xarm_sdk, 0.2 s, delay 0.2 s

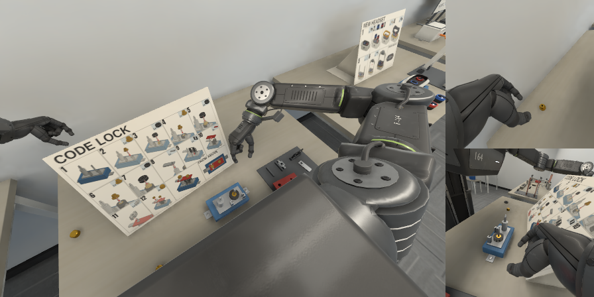R 307 -231 110, -47 9 -88, 12 99 3, 24, tips 12 14 104, 13 65 105, 5 36 62, -8 34 55, -19 34 49. L 638 229 155, -15 -34 -93, -91 41 0, 16, tips 13 -19 104, 13 -60 105, 5 -36 62, -8 -34 55, -18 -33 50. Base. Camera 114 -37 549, 48 -29 -83, -52 -86 0
right.set_servo_cartesian([306.7, -231.1, 109.5, 177.8, -28.4, 174.2])
right.set_gripper_position(253)
right.move_thumb(12.5, 13.9, 104.4)
right.move_index(12.6, 64.6, 105.2)
right.move_middle(5.3, 36.3, 62.0)
right.move_ring(-8.5, 34.1, 55.4)
right.move_little(-18.5, 33.6, 49.3)
left.set_servo_cartesian([637.7, 229.1, 154.6, 180.0, -22.0, -114.0])
left.set_gripper_position(170)
left.move_thumb(12.8, -19.4, 104.2)
left.move_index(12.7, -59.8, 105.2)
left.move_middle(5.3, -36.4, 62.4)
left.move_ring(-8.4, -34.0, 55.3)
left.move_little(-18.3, -32.9, 49.7)
base.move(0.0, 0.0, 0.0)

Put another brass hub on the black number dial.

right.set_servo_cartesian([307.1, -231.2, 109.3, 177.8, -28.4, 174.2])
right.set_gripper_position(250)
right.move_thumb(12.4, 14.0, 104.4)
right.move_index(12.6, 64.3, 105.2)
right.move_middle(5.3, 36.5, 61.5)
right.move_ring(-8.5, 34.2, 55.5)
right.move_little(-18.4, 33.6, 49.3)
left.set_servo_cartesian([659.1, 187.8, 70.0, 180.0, -21.9, -113.9])
left.set_gripper_position(167)
left.move_thumb(13.0, -19.5, 104.2)
left.move_index(12.7, -59.8, 105.1)
left.move_middle(5.2, -36.3, 62.0)
left.move_ring(-8.5, -34.1, 54.9)
left.move_little(-18.2, -32.9, 49.7)
